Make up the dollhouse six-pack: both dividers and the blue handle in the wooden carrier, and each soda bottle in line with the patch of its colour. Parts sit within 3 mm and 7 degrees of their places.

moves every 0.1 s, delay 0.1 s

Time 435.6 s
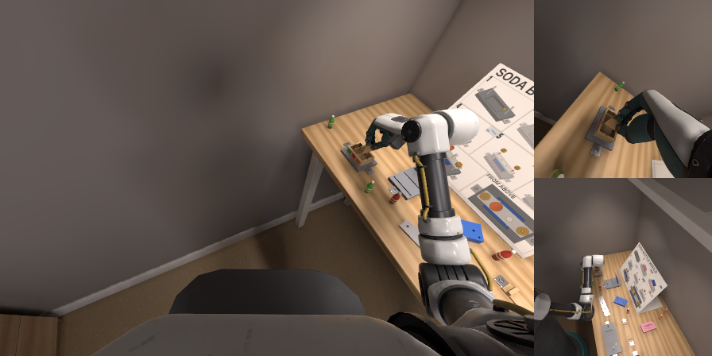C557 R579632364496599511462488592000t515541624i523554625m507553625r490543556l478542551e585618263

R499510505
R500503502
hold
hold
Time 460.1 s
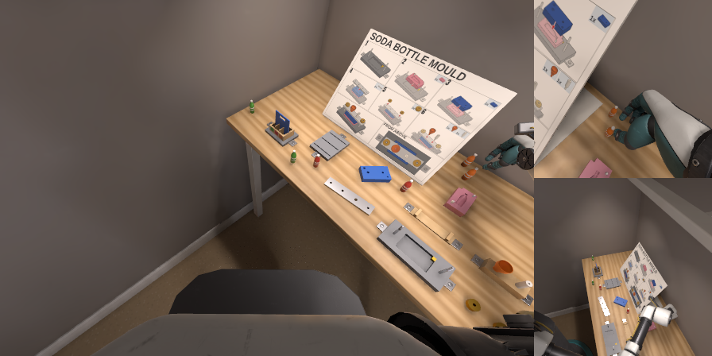C557 R658633347486598517559495581009t515530624i516564625m506543574r490540566l479539560e619586244

hold
R499499500
hold
hold
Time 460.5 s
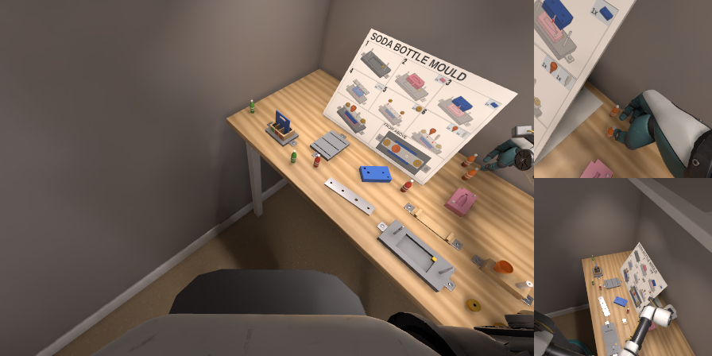C557 R658633347486598517558494581009t515530624i516564625m506543574r490540566l479539560e619587244

hold
R498508500
R498517500499500500500
R498519501
R498512502
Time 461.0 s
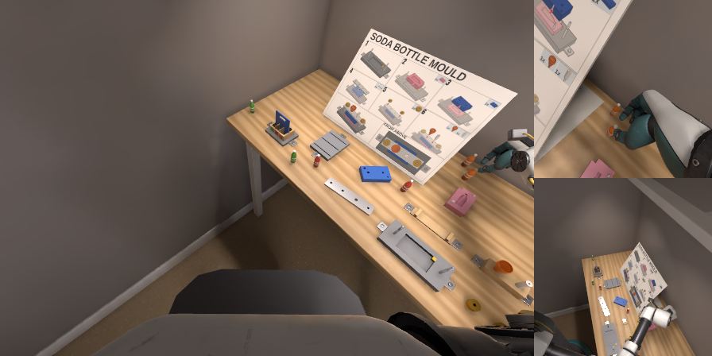C557 R658637347486598516558495581009t515530624i516564625m506543574r490540566l479539560e617589245

R498506501
hold
hold
hold
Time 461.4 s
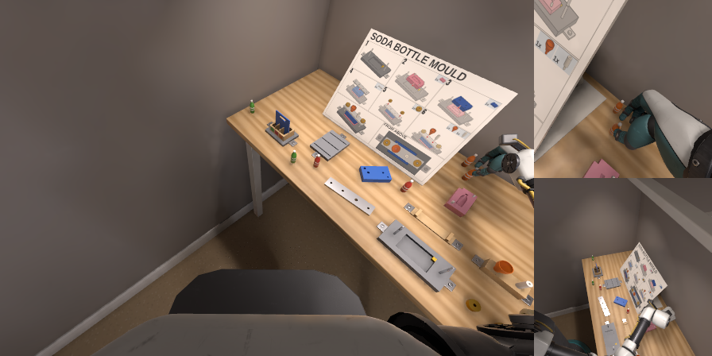C557 R658641348486598516558495581009t515530624i516564625m506543574r490540566l479539560e615593247

Rt500505500i500497500
hold
Rt500505500i500497500
Rt500504500i500497500
Rt500504500i500497500
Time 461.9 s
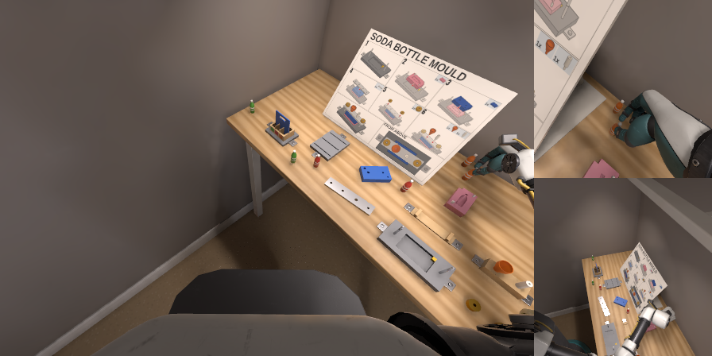C557 R658641348486598516558495581002t515535624i516561625m506543574r490540566l479539560e615593247

Rt500504500i500496500
Rt500504500i500496500
Rt500501500i500499500
Rt500503499i500498499m500500498r500500499l500500499
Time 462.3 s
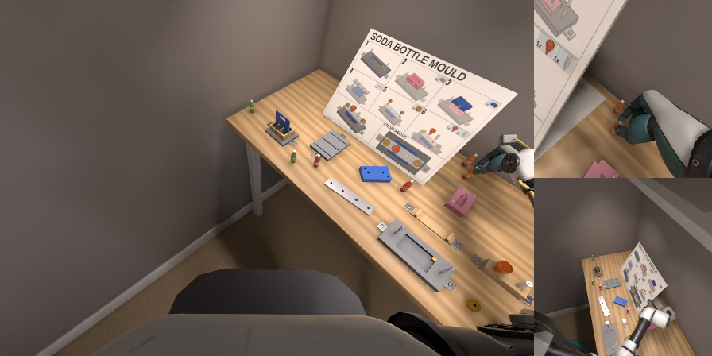C557 R658641348486598516558495581000t515538625i516558626m506543574r490540566l479539560e615593247

Rt501505499i501495499m500500497r500501498l500501498
hold
Rt500505499m500500498r500500498l500500498
hold
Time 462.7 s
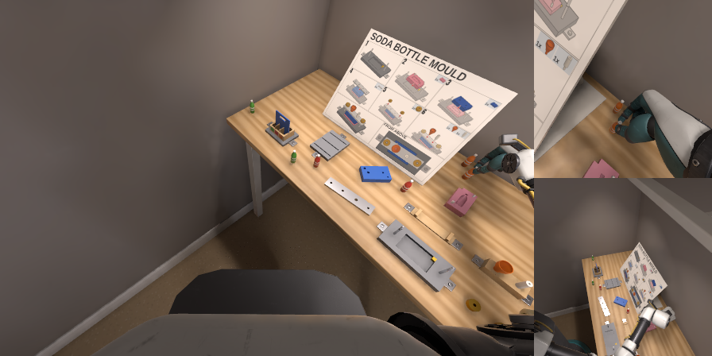C557 R658641348486598516558495581000t515539625i516558626m506544571r490541564l478540558e615593247

hold
R499490499500502500500
R498480499500505499500
R496468500499512498500
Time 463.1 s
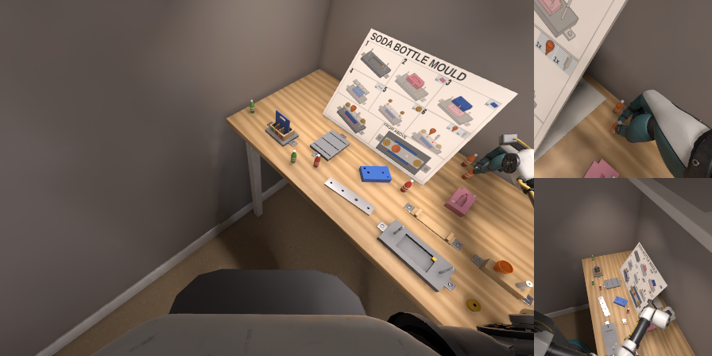C557 R658640348486598516559495581000t515539625i516558626m506544570r490540563l478539557e616592246

R490462499499519498500
R475465493499521498500
R459473486499518498500
R448482481499513499500
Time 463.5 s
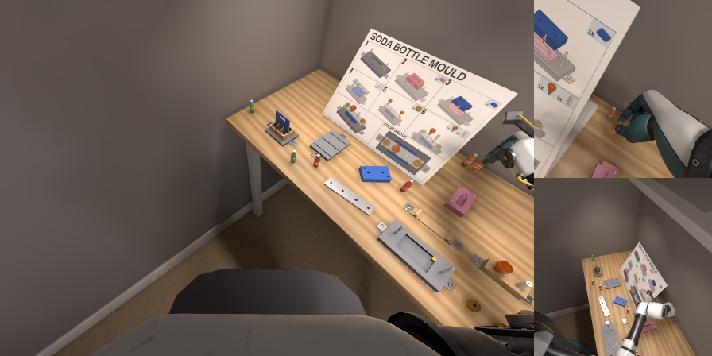C557 R652626346493598517577494564000t515539625i516558626m506544570r490540563l478539557e620586241

R444487480499509500500
R442490483
R442491489
R441492498500494501500
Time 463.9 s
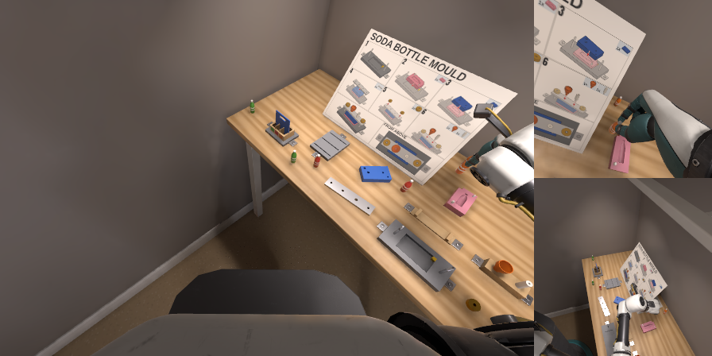C557 R631621340496598518583493555000t515539625i516558626m506544570r490540563l478539557e622582237

R441493506500487502500
R444493515501479502500t501504499m500500499r500501499
R447493522501474503500
R449493526502472503500
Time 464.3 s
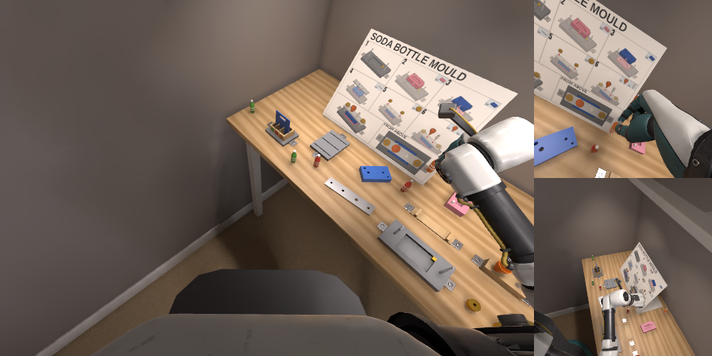C557 R612619342492598517574494567000t515539625i516558626m506544570r490541562l478539557e611600241

R450493527502471503500
R451494527502471503500
R451494526502470503500
R450494526502471503500
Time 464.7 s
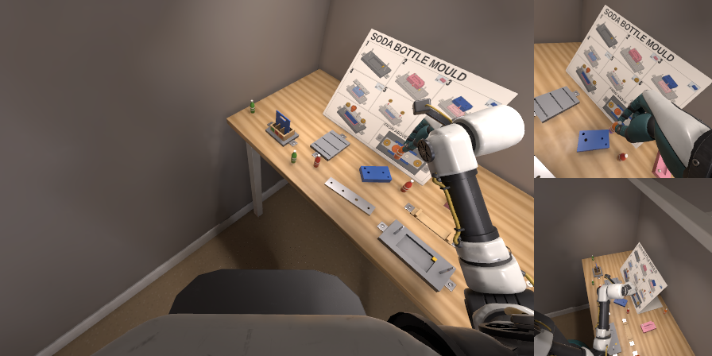C557 R590617353480597514539495592000t515539625i516557626m506544570r490541562l478539557e593614257

R451493526502471503500
R451493527502471503500
R452493526502471502500
R451493526502471503500
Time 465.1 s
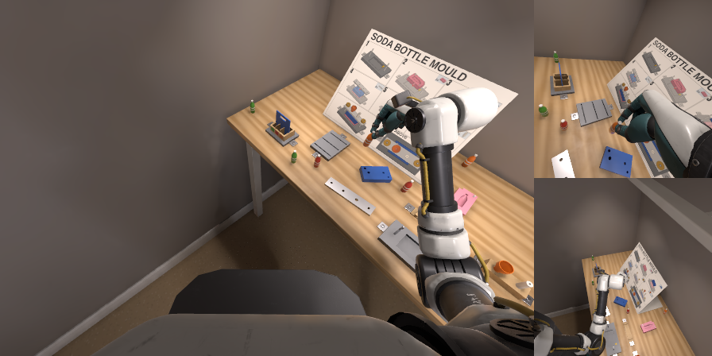C557 R573615362473596507505494600000t515539625i516557626m506544570r490541562l478539557e582617269

R451493526502472503500
R451493526502472503500
R451495527502472502500
R452500530502475502500t502505499
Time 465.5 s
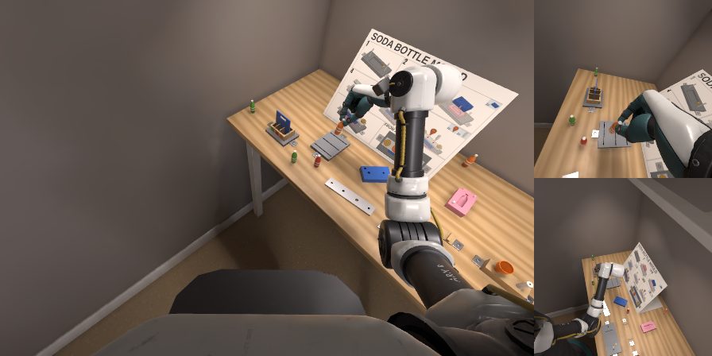C557 R554613372468595498467491594000t515539625i516557626m506544570r490541562l478539557e568613285

R455507534502480502500
R460516537502486502500
R466523538502492501500
R472527533501497500500
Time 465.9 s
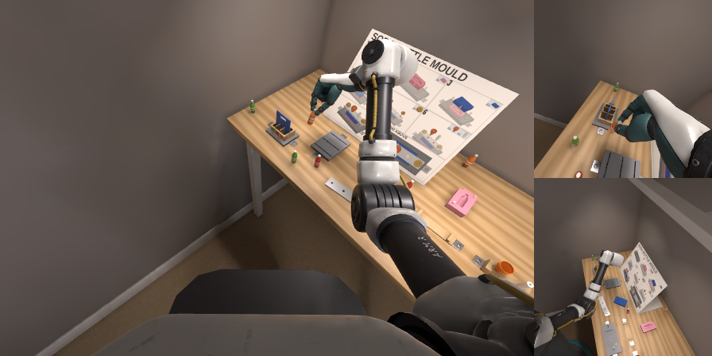C557 R536616385467594490441488580000t516539625i516558626m506544570r490541562l478539557e555602299

R477526526501499500500
R485521514
R491515503
R497508498
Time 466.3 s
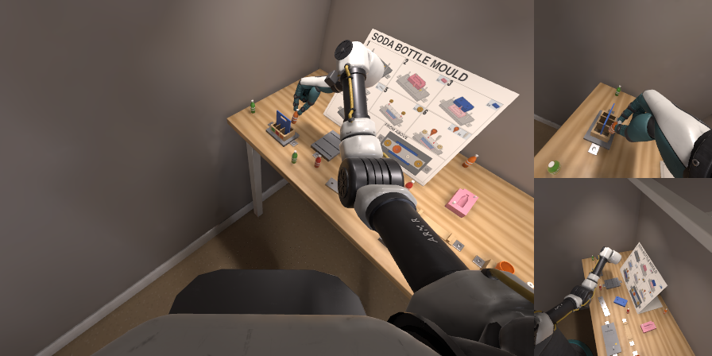C557 R527626396467594489438487577000t516539625i516558626m506544570r490541562l478539557e548593306

hold
R499499499
R499499499
hold
